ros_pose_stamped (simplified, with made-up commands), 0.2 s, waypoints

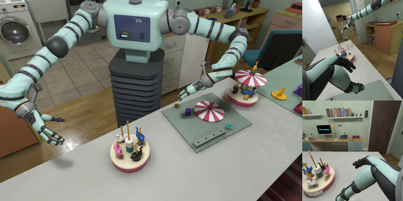R 645 -120 200, -35 62 -70, 88 47 -2, 81, tips 13 -10 103, 18 89 104, 3 90 105. L 326 308 181, -30 -36 -88, -76 64 0, 42, tips 13 -12 105, 20 -67 106, 5 -67 105. Base. Camera 1002 264 711, -75 -12 -65, -18 98 2
right_pose: {position: {x: 0.6445, y: -0.1200, z: 0.2004}, orientation: {x: -0.476, y: -0.789, z: -0.192, w: 0.336}}
right_gripper: {position: 0.0806}
right_thumb: {thumb_x: 0.0127, thumb_y: -0.0104, thumb_z: 0.1033}
right_index: {index_x: 0.0178, index_y: 0.0890, index_z: 0.1043}
right_middle: {middle_x: 0.0034, middle_y: 0.0897, middle_z: 0.1053}
left_pose: {position: {x: 0.3258, y: 0.3085, z: 0.1806}, orientation: {x: 0.410, y: -0.880, z: 0.100, w: 0.219}}
left_gripper: {position: 0.0425}
left_thumb: {thumb_x: 0.0130, thumb_y: -0.0118, thumb_z: 0.1049}
left_index: {index_x: 0.0202, index_y: -0.0670, index_z: 0.1056}
left_middle: {middle_x: 0.0054, middle_y: -0.0668, middle_z: 0.1052}
base: {forward: 0.0000, left: 0.0000, turn_left: 0.000}

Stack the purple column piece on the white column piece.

right_pose: {position: {x: 0.6446, y: -0.1199, z: 0.2005}, orientation: {x: -0.477, y: -0.790, z: -0.192, w: 0.336}}
right_thumb: {thumb_x: 0.0126, thumb_y: -0.0103, thumb_z: 0.1033}
right_middle: {middle_x: 0.0034, middle_y: 0.0896, middle_z: 0.1053}
left_pose: {position: {x: 0.2962, y: 0.3329, z: 0.1406}, orientation: {x: 0.401, y: -0.884, z: 0.098, w: 0.219}}
left_gripper: {position: 0.0426}
left_thumb: {thumb_x: 0.0130, thumb_y: -0.0116, thumb_z: 0.1049}
left_index: {index_x: 0.0202, index_y: -0.0664, index_z: 0.1056}
left_middle: {middle_x: 0.0053, middle_y: -0.0668, middle_z: 0.1051}
base: {forward: -0.0001, left: 0.0000, turn_left: 0.000}
